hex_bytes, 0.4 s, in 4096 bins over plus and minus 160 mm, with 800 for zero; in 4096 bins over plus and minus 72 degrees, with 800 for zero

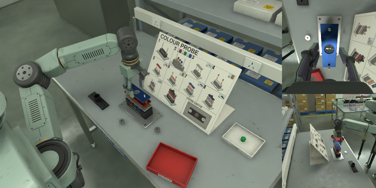R -100 669 683, -1 100 0, 75 1 66, 56. Base. Camera 820, -8 72 69, 99 11 0

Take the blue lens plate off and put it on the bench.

7F5806854800800800895800800800
